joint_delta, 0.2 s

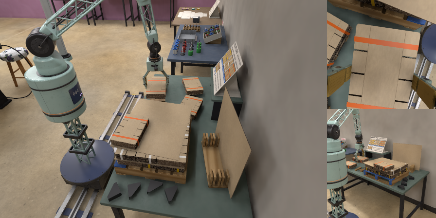R joints -27 55 116 1 9 108, 632 314 194, 0 1 -100, -99 -14 -1, 150. Torso joints 344. Base. Camera 939 -1007 1055, -15 76 -63, 99 17 -3

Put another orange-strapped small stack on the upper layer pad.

R505451511490543526490 B500500500
